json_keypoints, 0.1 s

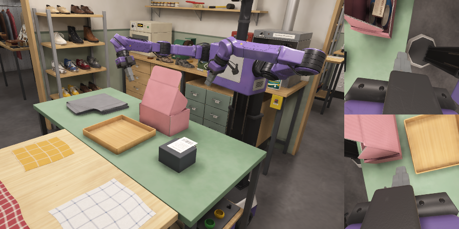R 632 -235 241, -9 48 -87, 98 19 1, 0. L 362 82 267, 8 -41 -91, -98 -19 0, 0. Base. Camera 1216 920 607, -55 -73 -41, -81 59 5
{"right": {"points": [643.1, -292.8, 345.2, 622.6, -236.5, 240.8, 642.3, -232.7, 240.9]}, "left": {"points": [352.2, 131.8, 375.8, 352.0, 80.4, 267.0, 371.7, 84.1, 267.0]}, "base": [0.0, 0.0, 0.000]}

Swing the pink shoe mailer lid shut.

{"right": {"points": [628.5, -244.3, 337.4, 608.0, -188.1, 232.9, 627.6, -184.3, 233.0]}, "left": {"points": [351.6, 125.4, 373.2, 351.5, 74.0, 264.3, 371.1, 77.7, 264.4]}, "base": [0.1, 0.0, 0.000]}
